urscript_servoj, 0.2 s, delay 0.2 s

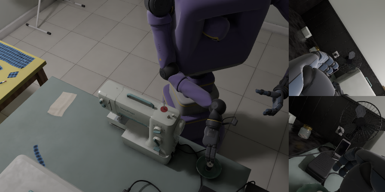R joints 26 0 -28 76 138 67 -101, 597 -178 866, 39 -9 -92, 69 -63 36, 45, tips 17 10 105, 26 70 107, 7 70 107. L joints 45 41 -75 90 27 25 125, 490 65 1014, -12 -98 17, -99 14 9, 83, tips 17 11 104, 26 -92 107, 7 -92 107. Torso joints 413. Camera 1028 -543 1897, -62 13 -78, 25 97 -4
servoj([0.4603, -0.0002, -0.4864, 1.3215, 2.4078, 1.1760, -1.7569]) # right
rq_move(117) # right
set_thumb([0.017, 0.010, 0.105]) # right
set_index([0.026, 0.070, 0.107]) # right
set_middle([0.007, 0.070, 0.107]) # right
servoj([0.7839, 0.7099, -1.3012, 1.5625, 0.4757, 0.4301, 2.1872]) # left
rq_move(0) # left
set_thumb([0.017, 0.011, 0.104]) # left
set_index([0.026, -0.092, 0.107]) # left
set_middle([0.007, -0.092, 0.107]) # left
set_torso([0.413])

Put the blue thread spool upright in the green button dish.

servoj([0.4556, 0.0010, -0.4974, 1.5210, 2.4490, 1.3311, -1.8833]) # right
set_thumb([0.017, 0.010, 0.106]) # right
set_middle([0.007, 0.071, 0.106]) # right
